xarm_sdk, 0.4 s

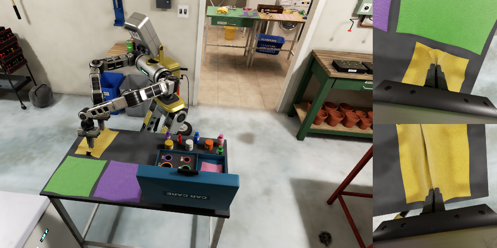R 482 58 43, 14 15 -98, 74 -67 0, 2. L 590 171 42, 14 16 -98, 74 -67 0, 3. Base. Camera 728 1246 1040, -47 -60 -65, -80 60 4
right.set_servo_cartesian([482.0, 58.5, 42.7, 180.0, -12.1, 47.8])
right.set_gripper_position(18)
left.set_servo_cartesian([590.4, 171.3, 42.0, 179.9, -12.2, 47.9])
left.set_gripper_position(22)
base.move(0.0, 0.0, 0.0)

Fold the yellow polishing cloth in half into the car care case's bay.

right.set_servo_cartesian([482.8, 58.6, 87.3, 180.0, -12.0, 47.7])
right.set_gripper_position(32)
left.set_servo_cartesian([589.6, 170.4, 86.6, 180.0, -12.1, 47.9])
left.set_gripper_position(0)
base.move(-0.1, 0.0, 0.0)
